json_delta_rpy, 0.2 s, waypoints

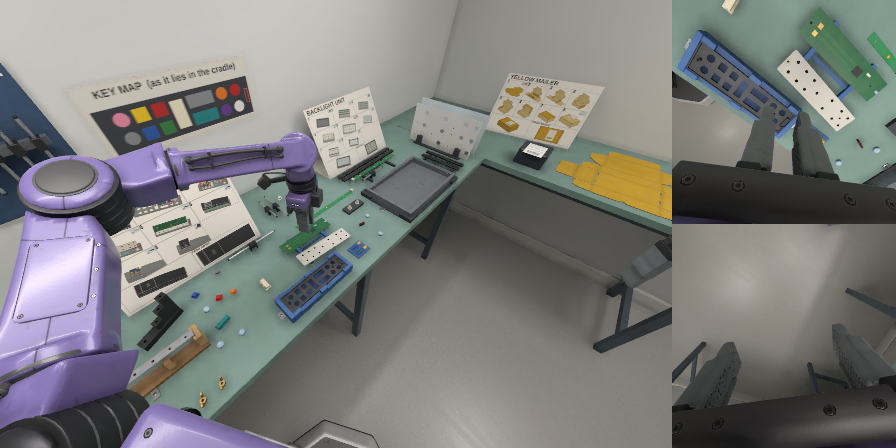R 464 -448 1164, 0 0 -100, 0 100 0, 94. L 559 211 1040, 0 0 -100, 100 0 0, 22. Base. Head 14 46. Camera 130 20 1515, 68 17 -72, 25 -97 0

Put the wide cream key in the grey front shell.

{"right": {"position": {"x": -1.1, "y": -0.3, "z": 0.3}, "rotation": {"roll": 0.0, "pitch": -0.1, "yaw": 0.0}}, "left": {"position": {"x": -0.6, "y": -0.5, "z": 0.6}, "rotation": {"roll": 0.0, "pitch": -0.1, "yaw": 0.0}}, "base": {"forward": 0.0, "left": 0.0, "turn_left": 6.4}}
